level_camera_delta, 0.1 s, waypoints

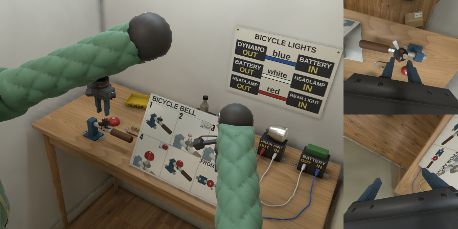R 174 665 682, 0 100 0, -19 0 98, 110. L -255 761 1175, 0 100 1, -85 0 53, 32. Base. Camera 917, 2 55 84, 100 -4 0

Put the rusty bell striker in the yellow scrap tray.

R500500500 L500503500500500500500 B500500500
